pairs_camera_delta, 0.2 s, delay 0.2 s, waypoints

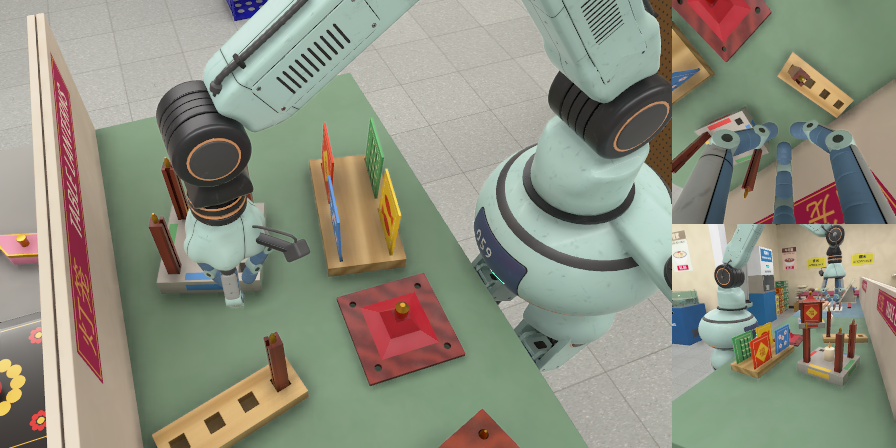R -127 74 707, -2 63 78, -78 47 -40, 18, tips 0 -17 146, 15 8 147, -14 8 147. Base. Camera 1630, 1 -62 -78

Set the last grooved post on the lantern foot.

position x=+43 y=+51 z=-7 rotation rx=-0.2 ry=-3.4 rz=-4.7 grip=-1 thumb thumb_x=+0 thumb_y=+1 thumb_z=+0 index index_x=+0 index_y=+0 index_z=+0 middle middle_x=+0 middle_y=+0 middle_z=+0 | base forward=+0 left=+0 turn_left=+0.0
